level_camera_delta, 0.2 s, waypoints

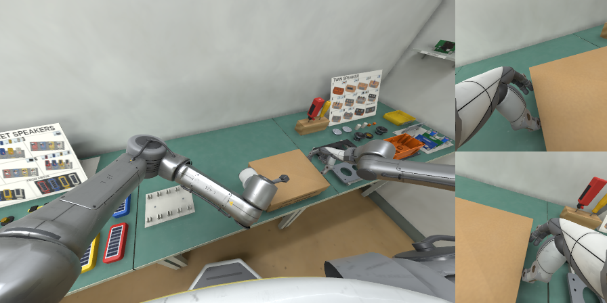R 403 576 424, -33 94 -9, -17 3 99, 66, tips 12 11 133, 26 93 135, 7 93 135, -11 43 71. L 118 575 331, 31 94 13, 45 -3 -89, 67, tips 12 -10 134, 26 -93 135, 7 -93 135, -11 -43 71. Base. Camera 651, 0 74 67, 100 0 0

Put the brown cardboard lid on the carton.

R498505499500499500502t499496501i503500501m500502500r500500500 L501505499499502500501t500501500i504498500m500497500r500500500 B500500500
